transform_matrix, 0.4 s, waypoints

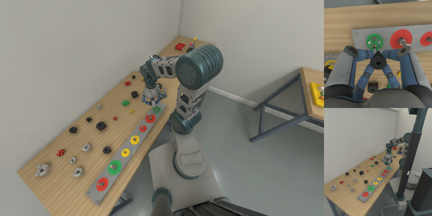R 458 115 93, 0 1 -100, 3 100 1, 33, tips 0 -25 156, 27 0 157, 0 27 156, -25 0 157. Base. Head -12 56. Camera 9 148 688, 55 -12 -83, -21 -98 0
matrix: -1.000 0.025 0.005 0.458 0.025 1.000 0.007 0.115 -0.005 0.007 -1.000 0.093; gripper: 0.033; thumb: 0.000 -0.025 0.156; index: 0.027 0.000 0.157; middle: 0.000 0.027 0.156; ring: -0.025 0.000 0.157
base: 0.000 0.000 0.000
head: -0.215 0.979

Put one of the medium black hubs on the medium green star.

matrix: -1.000 -0.031 -0.002 0.448 -0.031 1.000 -0.002 0.089 0.002 -0.002 -1.000 0.085; gripper: 0.018; thumb: 0.000 -0.014 0.151; index: 0.009 0.000 0.149; middle: 0.000 0.009 0.148; ring: -0.008 0.000 0.149
head: -0.212 0.976
